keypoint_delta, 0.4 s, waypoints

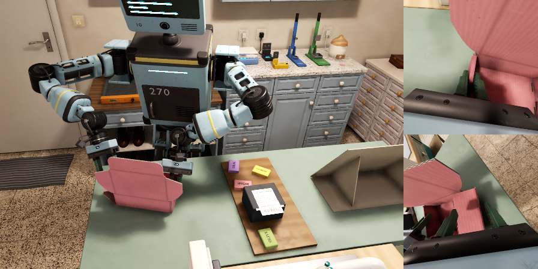R -334 773 837, 28 80 -53, -90 41 16, 62. L -90 816 783, -11 76 -64, -99 -1 17, 13. Base. Camera 870, 1 57 82, 100 -2 0

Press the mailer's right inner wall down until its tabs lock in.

R530526506486490479494486477 L500537501500498498500498498 B500500500
